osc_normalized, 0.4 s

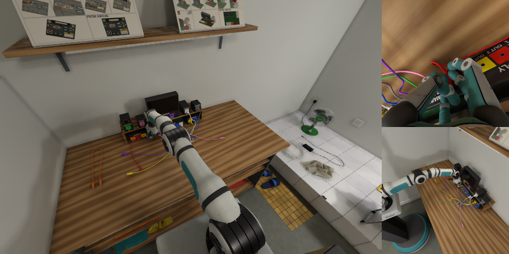R 862 86 39, 26 1 -97, 97 2 26, 21, tips 0 28 101, 21 -7 146, 10 9 147, -10 10 147, -21 -8 147. Base. Camera 20 154 866, 67 -30 -68, -41 -91 0

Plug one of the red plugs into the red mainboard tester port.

[0.001, -0.002, -0.008, 0.000, 0.000, 0.000, 0.92, 0.000, 0.000, 0.000, 0.000, 0.000, 0.000, 0.000, 0.000, 0.000, 0.000, 0.000, 0.000, 0.000, 0.000, 0.000, 0.000, 0.000, 0.000]
